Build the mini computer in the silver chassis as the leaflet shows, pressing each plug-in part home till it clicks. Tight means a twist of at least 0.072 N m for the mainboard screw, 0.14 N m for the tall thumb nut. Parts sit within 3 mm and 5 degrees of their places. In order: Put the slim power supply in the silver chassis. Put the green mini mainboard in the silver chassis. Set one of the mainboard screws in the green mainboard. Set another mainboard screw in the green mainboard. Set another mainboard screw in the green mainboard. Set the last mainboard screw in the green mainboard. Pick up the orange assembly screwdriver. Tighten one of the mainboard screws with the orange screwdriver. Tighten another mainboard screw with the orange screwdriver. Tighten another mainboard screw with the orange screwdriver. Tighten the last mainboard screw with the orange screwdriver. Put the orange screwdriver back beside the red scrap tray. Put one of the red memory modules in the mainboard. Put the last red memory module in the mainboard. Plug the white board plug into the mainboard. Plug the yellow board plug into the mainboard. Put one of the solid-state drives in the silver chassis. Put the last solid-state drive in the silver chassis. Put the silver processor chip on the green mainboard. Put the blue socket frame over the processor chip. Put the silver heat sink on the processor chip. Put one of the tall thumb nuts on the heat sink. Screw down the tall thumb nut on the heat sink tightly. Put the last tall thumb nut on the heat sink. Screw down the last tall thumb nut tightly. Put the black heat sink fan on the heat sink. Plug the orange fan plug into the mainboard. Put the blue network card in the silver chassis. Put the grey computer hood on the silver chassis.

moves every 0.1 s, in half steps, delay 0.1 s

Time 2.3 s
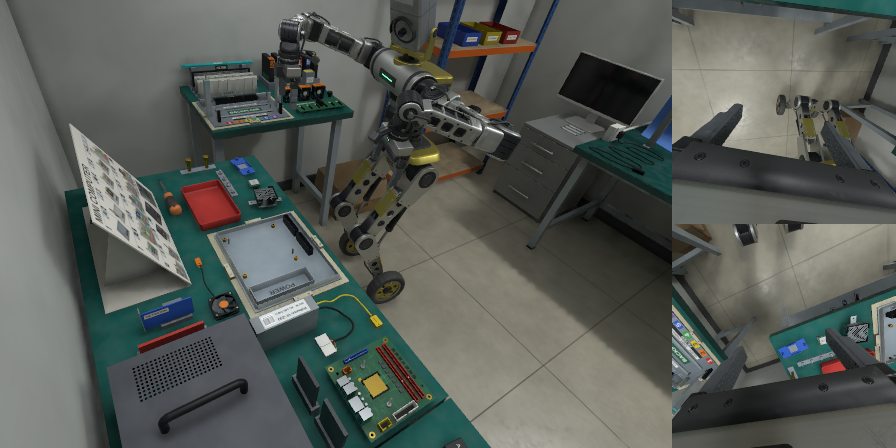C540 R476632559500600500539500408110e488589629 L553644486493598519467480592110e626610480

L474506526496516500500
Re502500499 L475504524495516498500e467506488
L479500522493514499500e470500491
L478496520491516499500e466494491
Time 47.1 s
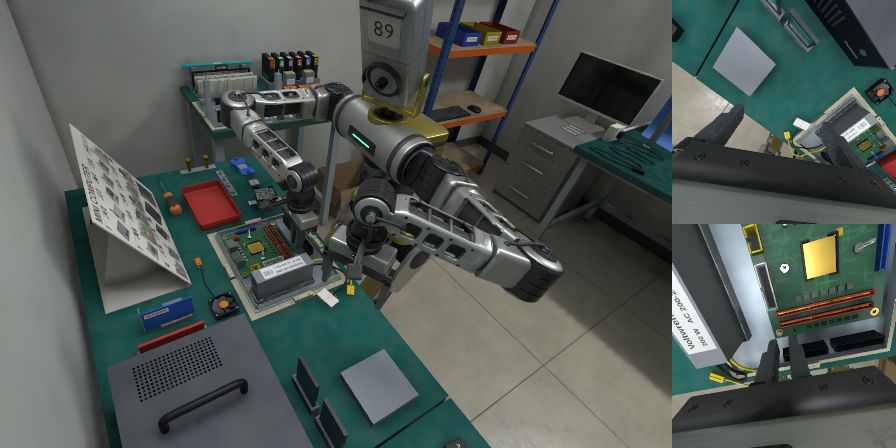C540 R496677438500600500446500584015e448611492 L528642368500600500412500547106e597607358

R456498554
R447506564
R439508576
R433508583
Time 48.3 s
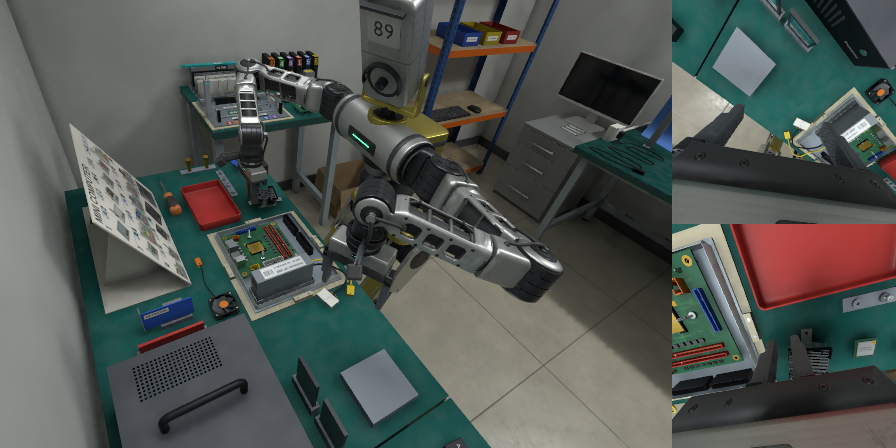C540 R456681487500600499446500584020e451612560 L528642368500600500412500547106e597607358

R432508586
R433508581
R436508578
R447506564
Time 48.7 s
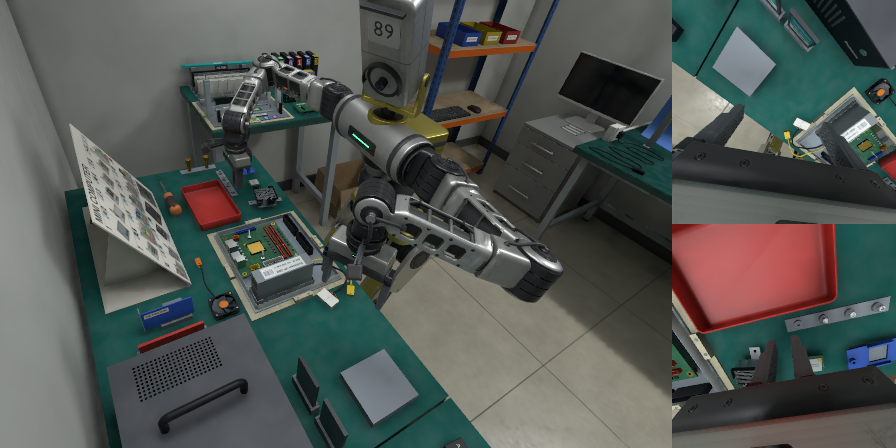C540 R441683505500600500447500585020e461613574 L528642368500600500412500547106e597607358

R464504544
R480502524
R491502508
R498500501500500500500
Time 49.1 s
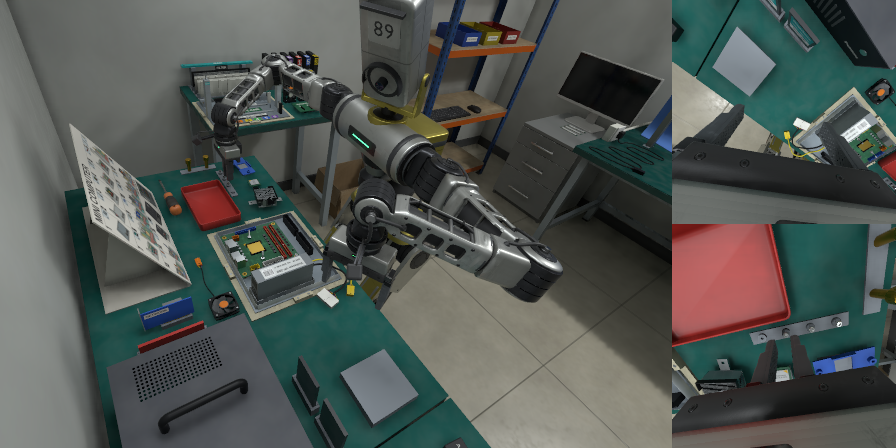C540 R434684513500600500446500584020e464613577 L528642368500600500412500547106e597607358

R500500500
hold
hold
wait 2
R500518500
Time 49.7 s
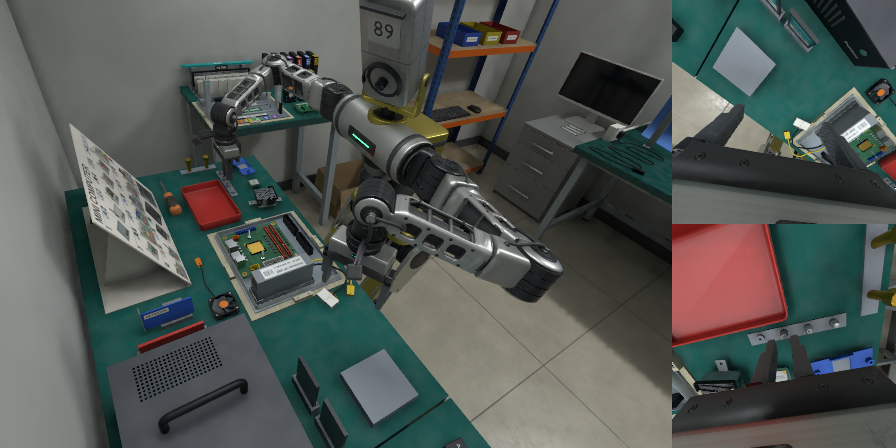C540 R434684513500600500446500584020e464613577 L528642368500600500412500547106e597607358

R500534500
R500536500
R502526499
R500514500
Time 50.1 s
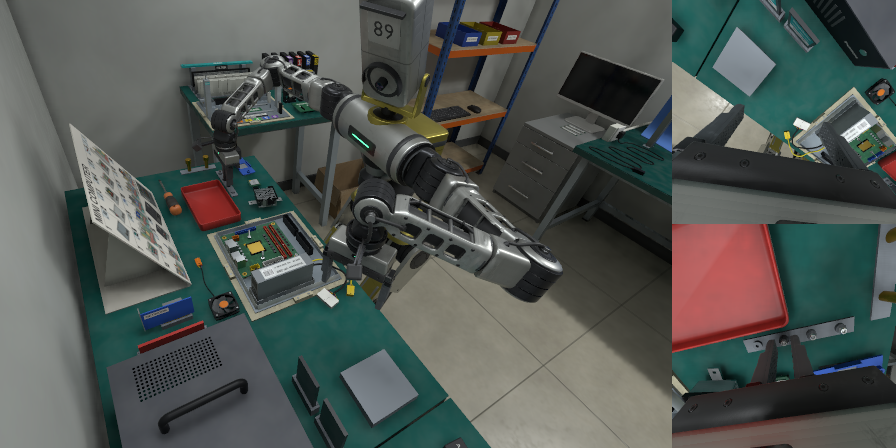C540 R434690513500600500446500584020e463614576 L528642368500600500412500547106e597607358

hold
hold
R500500500502500499480
hold
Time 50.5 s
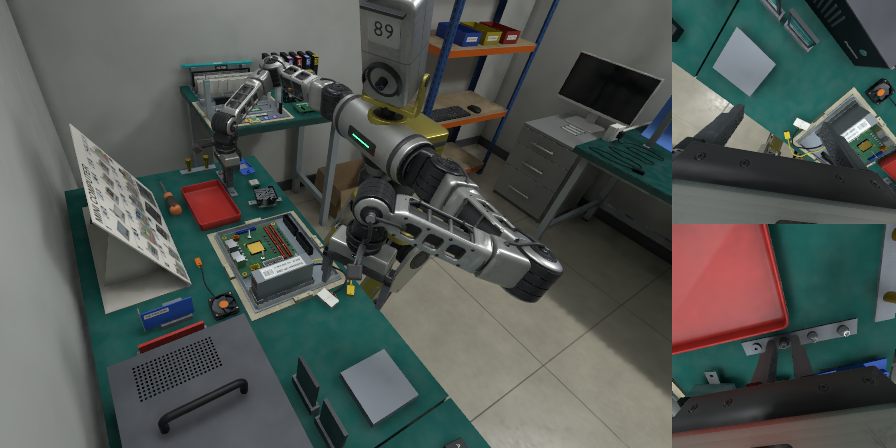C540 R434691514500600500446500584011e463615576 L528642368500600500412500547106e597607358

hold
hold
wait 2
R500476500498500501500
R501452497
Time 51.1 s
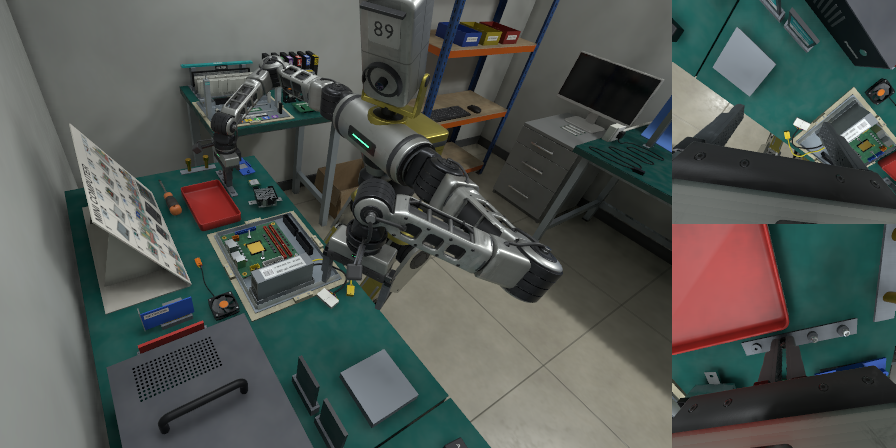C540 R434689513500600500446500584008e463614576 L528642368500600500412500547106e597607358

R503432488497490499500
R508426473499476498500
R515450450500456500500e473482472 Le501500502
R522480430500436500500
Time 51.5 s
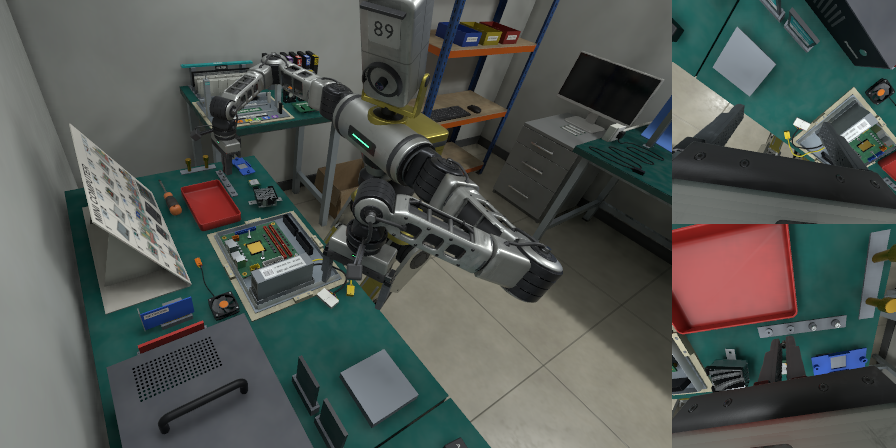C540 R436676507500600499432501573008e461612575 L528642368499600500412500547106e597607358

R523494422500428500500
R527498421500428500500
R527498421498430501500
R524496420498430501500
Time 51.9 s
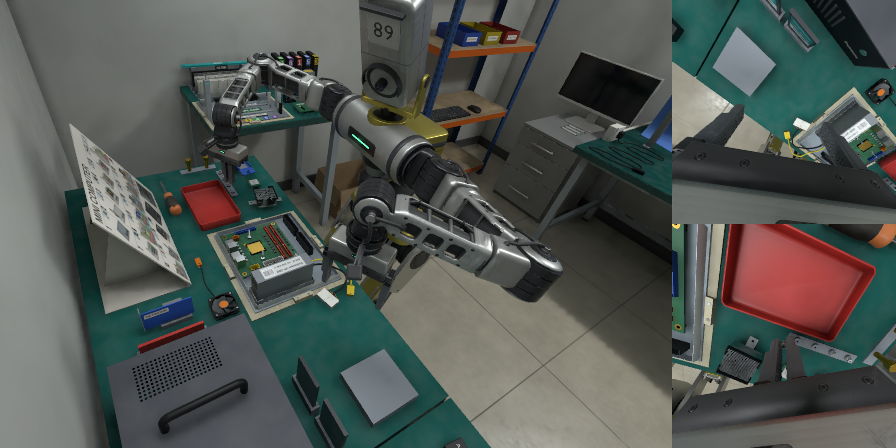C540 R442675490500600500404500528008e451610561 L528642368500600500412500547106e597607358

R524496420500428500500
R524498420500428500500e467488423
R525496422498428501500e474488424
R525496422498428501500e478490424
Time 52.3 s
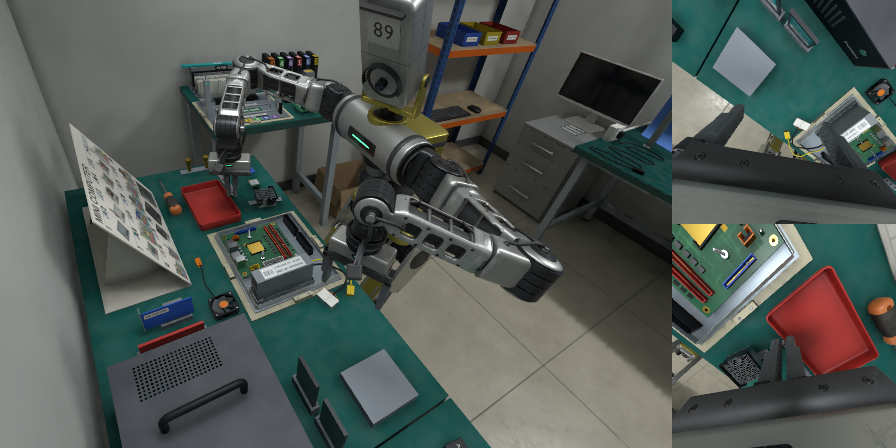C540 R447674473500600500404500474008e444607544 L528642368500600500412500547106e597607358

R525496422500428500500
R524496420500430500500
R525496422498430501500
R525496422498428501500
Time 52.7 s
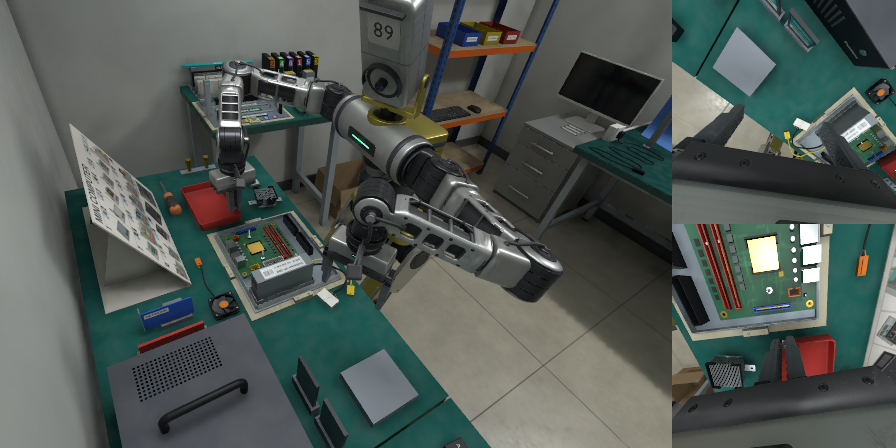C540 R453673456500600500431500428008e441607526 L528642368500600500412500547106e597607358

R525496422500428500500
R525496422500428500500
R524496420498428501500
R524496420498428501500
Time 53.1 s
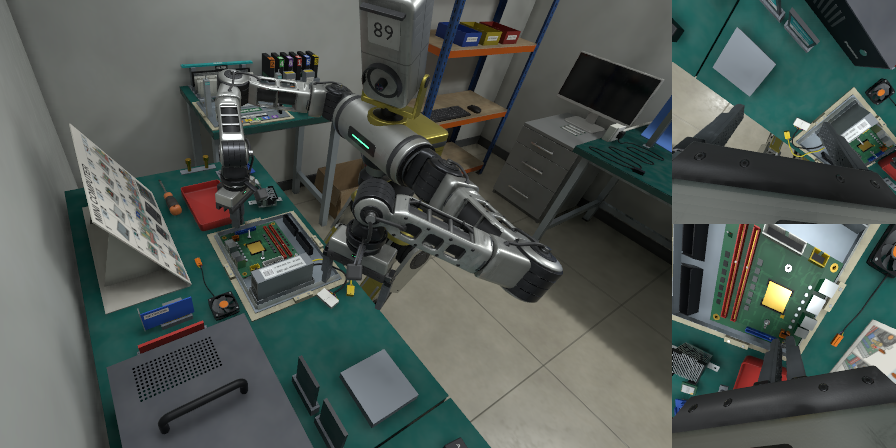C540 R458672438500600500478500402008e443608508 L528642368500600500412500547106e597607358

R525496422500428500500
R525496422500428500500
R525500422498428501500
R523508427498432501500
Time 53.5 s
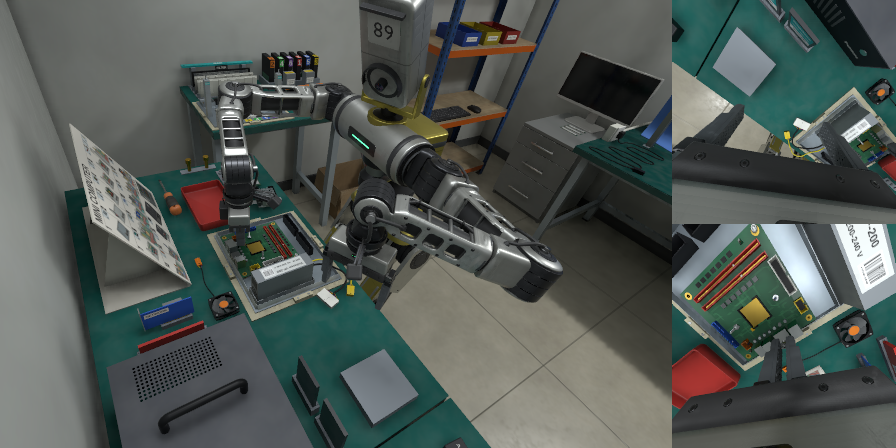C540 R464672421500600500532500405008e448609491 L528642368500600500412500547106e597607358

R515536448498452501500
R508564473498474501500
R502562490
R499540498500498500500
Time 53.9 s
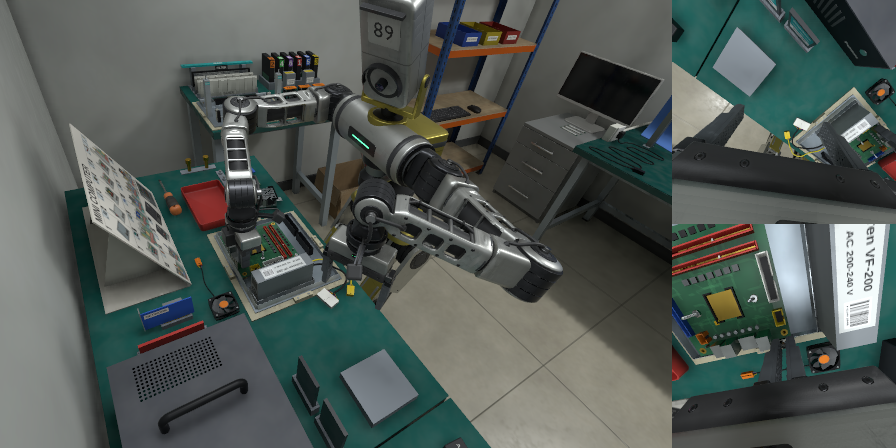C540 R466682414500600499553499416008e452616484 L528642368500600500412500547106e597607358

R498518501
R501508502
hold
hold
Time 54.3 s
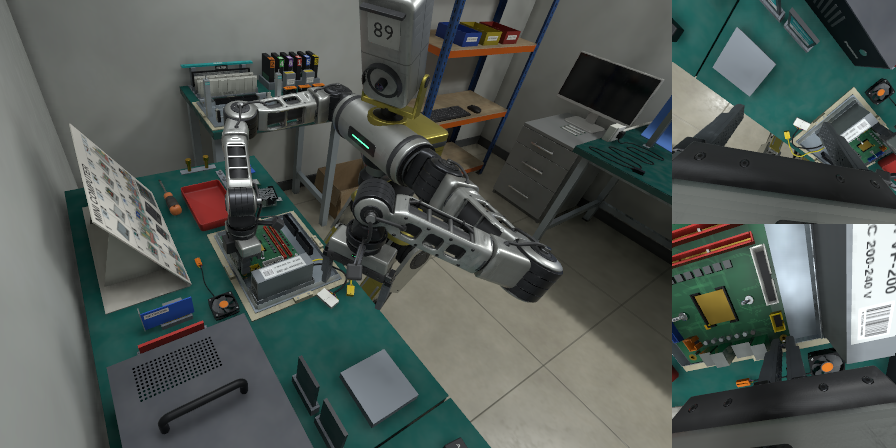C540 R466685414500600500554500416008e453617484 L528642368500600500412500547106e597607358

R500498500
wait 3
R500506500
R500510500503500501500
R502510499
R502504499500500500500
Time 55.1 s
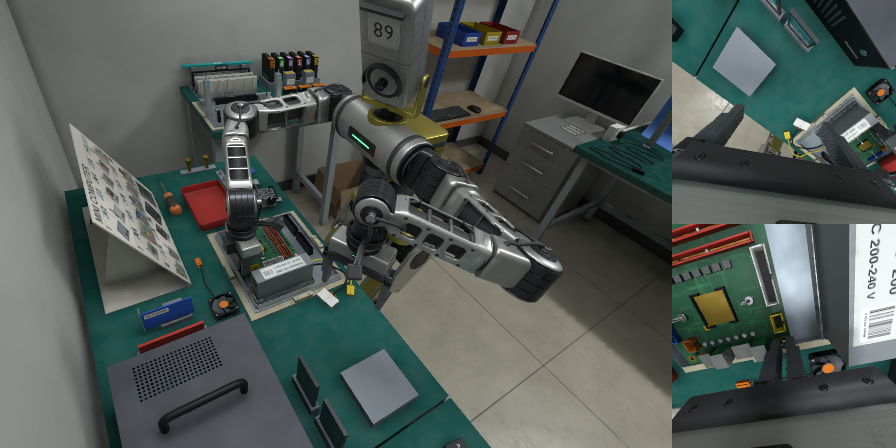C540 R466686414500600501553501415008e453618483 L528642368500600500412500547106e597607358

hold
hold
R500504500
R500510500
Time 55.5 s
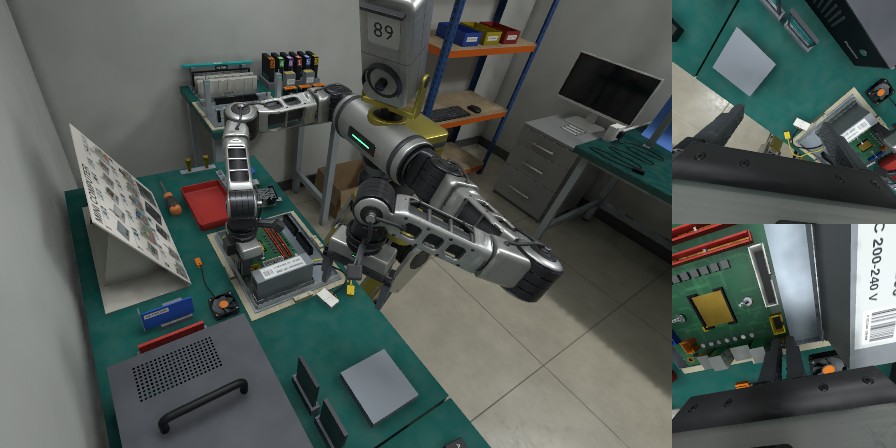C540 R466686414500600500553500415008e453618483 L528642368500600500412500547106e597607358

R500510500
R500508500
hold
hold
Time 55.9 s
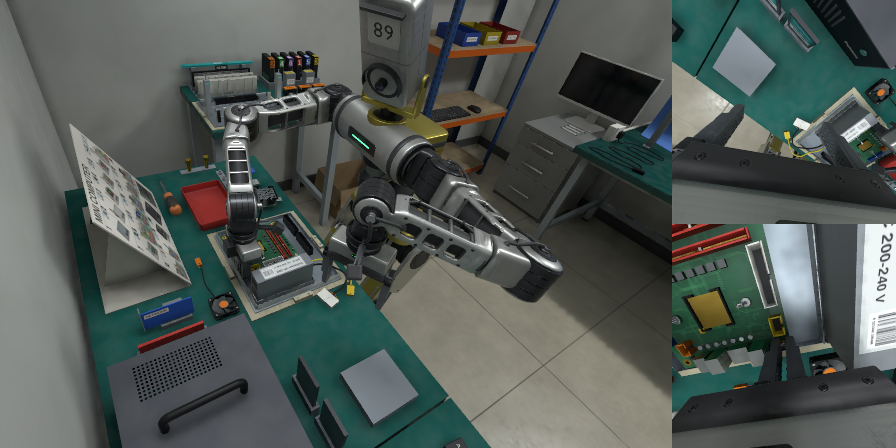C540 R466688414500600500553500415008e453619483 L528642368500600500412500547106e597607358

hold
R500500500500500500510
R500500500500500500507
hold
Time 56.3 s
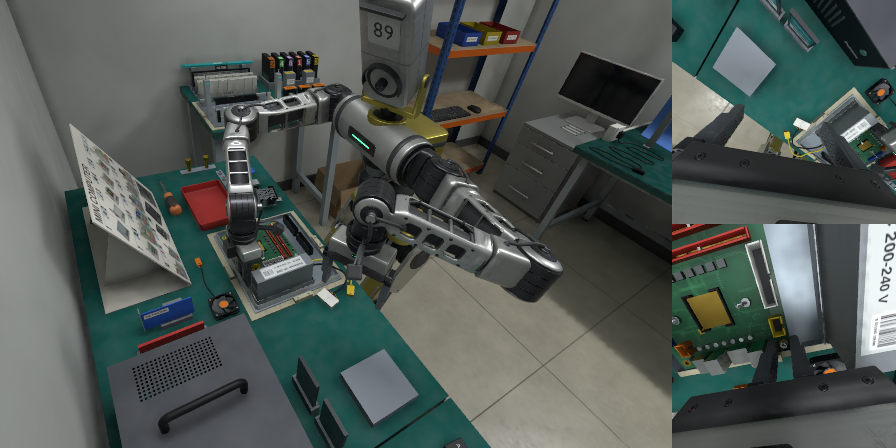C540 R466688414500600500553500415015e453619483 L528642368500600500412500547106e597607358

hold
R500488500e500486496
R500468500
R498442505500502500500
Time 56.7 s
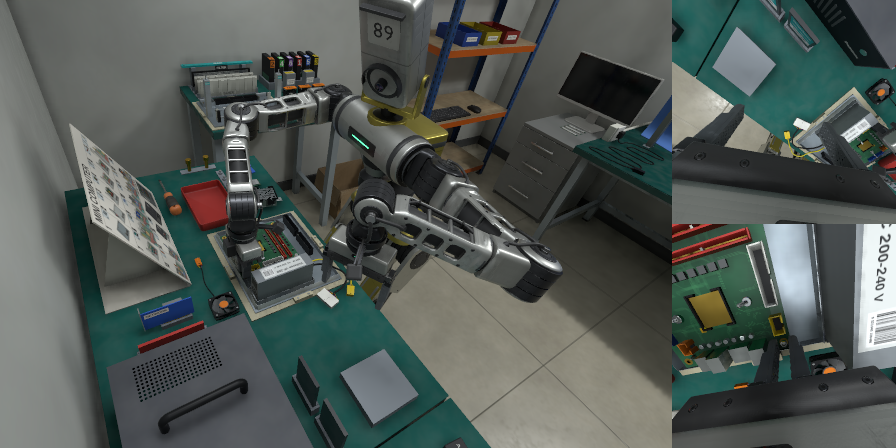C540 R466685414500600500553500415015e453616483 L528642368500600500412500547106e597607358

R496422515500506500500
R487432536500516500505
R476466567500528500500
R469494590500536500500
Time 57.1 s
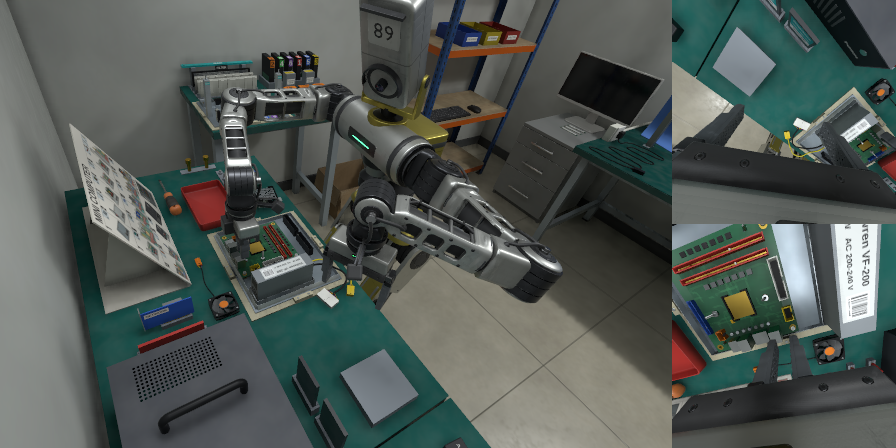C540 R463672422499600500543500410020e448609492 L528642368499600500412500547106e597607358

R468506597500540500500
R468510597502540499500
R467512595502540499500
R467512595500540500500
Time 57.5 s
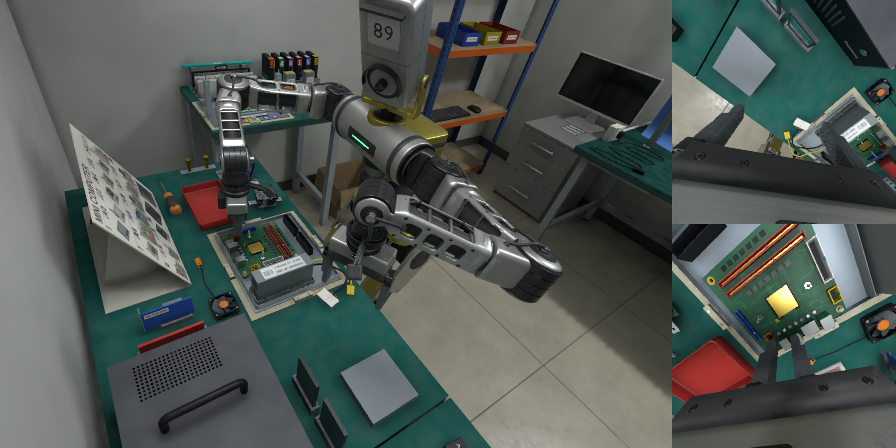C540 R456674443500600500514500401020e442609513 L528642368499600500412500547106e597607358

R468512597500540500500
R468512597502540499500
R467512595502540499500e508500595
R469510594500540500500e516496598
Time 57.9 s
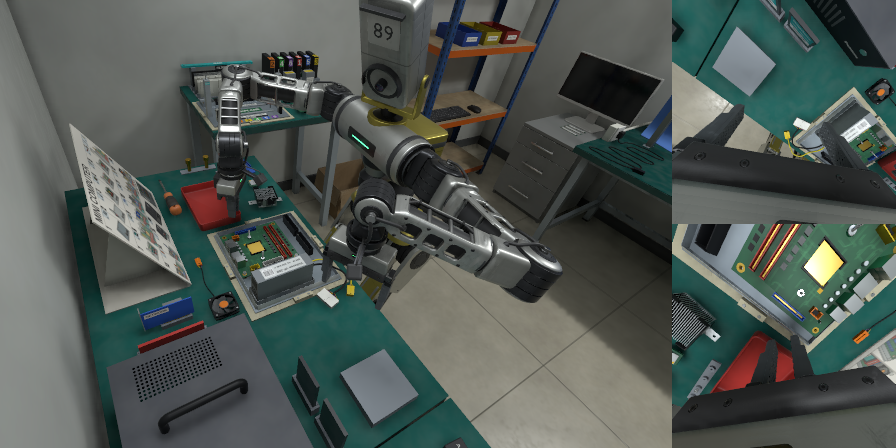C540 R449677464500600500484500401020e442609534 L528642368500600500412500547106e597607358

R469510596500540500500
R468512597502540499500
R467512595502540499500
R467512595500538500500
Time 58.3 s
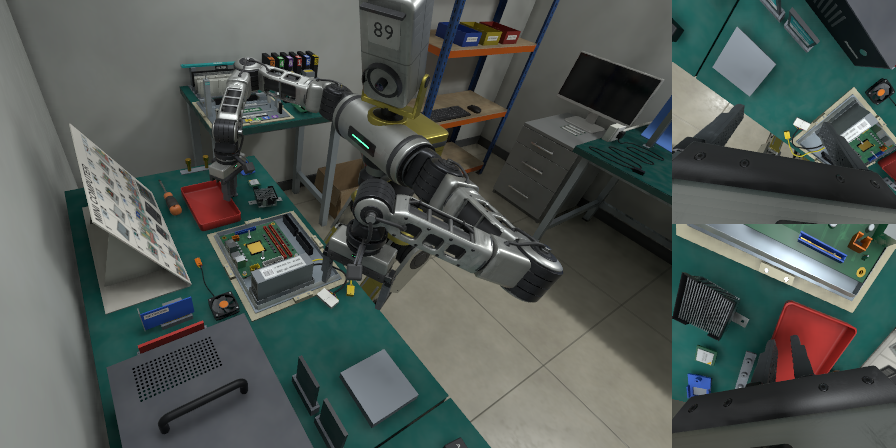C540 R442679485500600500455500411020e448611555 L528642368500600500412500547106e597607358

R468512597500538500500
R468510597500540500500
R469510594500540500500
R469510590502538499500
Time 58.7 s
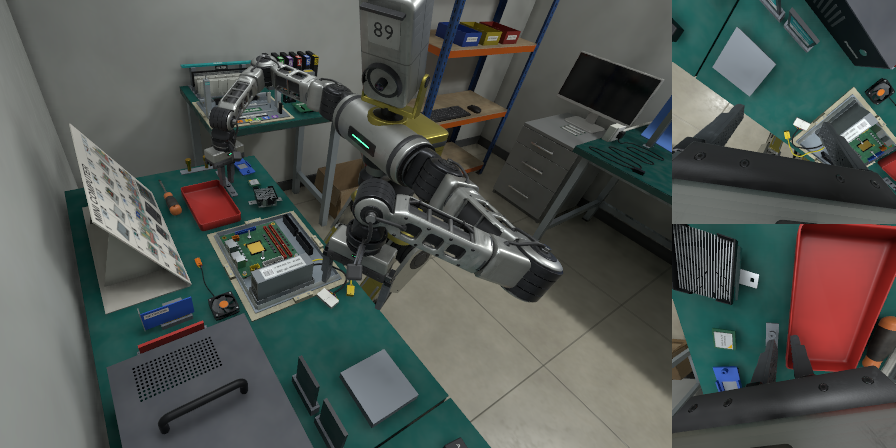C540 R435681505500600499430500428020e459613572 L528642368499600500412500547106e597607358

R470510587502536499500
R476508571500528500500
R484506548501520502500
R491504525501512502500
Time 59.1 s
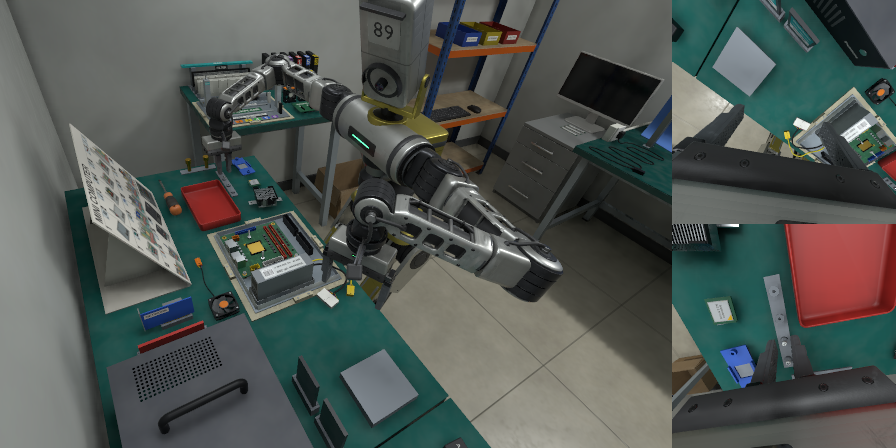C540 R429683521500600499416500445020e468614580 L528642368499600500412500547106e597607358

R496502511
hold
hold
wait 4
R499518498501500497500
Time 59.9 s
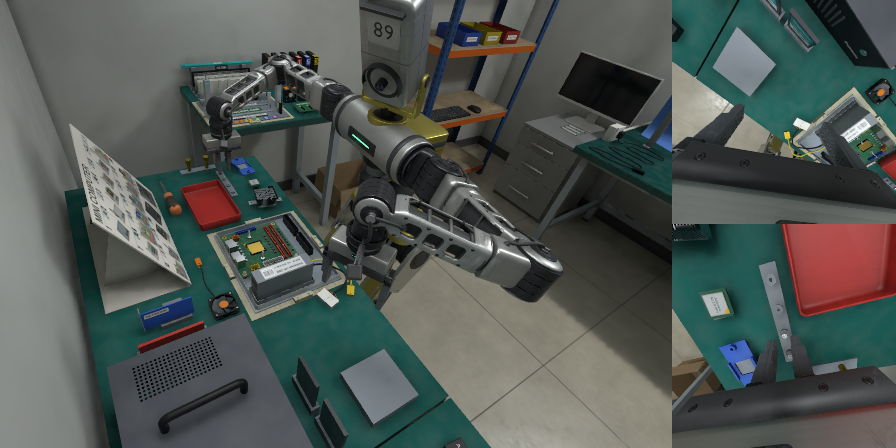C540 R429683522500600500415500447020e468614581 L528642368500600500412500547106e597607358

R499534498
R499536498
R500528500
R500514500
